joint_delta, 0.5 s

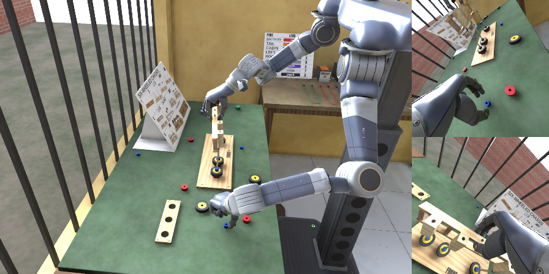R joints 13 48 -71 100 13 -93 61, 486 10 209, 4 0 -100, 100 5 4, 14, tips 15 32 124, 25 61 125, 6 61 126, -10 43 56, -22 41 51. L joints 85 38 -75 70 78 -77 -86, 415 366 38, 3 -4 -100, -50 86 -5, 34, tips 15 -22 124, 24 -71 125, 6 -71 125, -10 -40 66, -21 -39 60. Torso joints 680. Base. Camera 424 1051 776, 8 -84 -53, -99 -10 1

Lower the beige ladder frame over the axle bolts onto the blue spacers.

R503498494498500504503486t503521493i498489496m500489496r500499500l501500500 L499501500499500500500501t500500500i500500500m500501500r499500500l500500500 B500500500
